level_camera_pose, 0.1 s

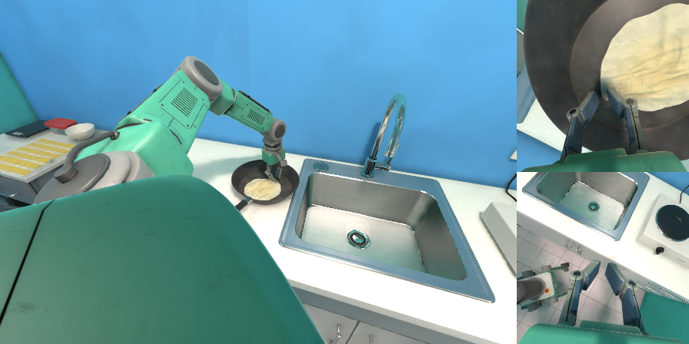R 475 305 95, 2 80 60, 100 0 -3, 12. L 65 554 742, 8 100 5, -83 10 -55, 16. Base. Head 64 35. Camera 1485, 0 58 81, 100 0 0
R619576274502580560600500497012 L516639436508600505417510445016 B500500500 E500500

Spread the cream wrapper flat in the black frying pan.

L518637437510599506417511445016
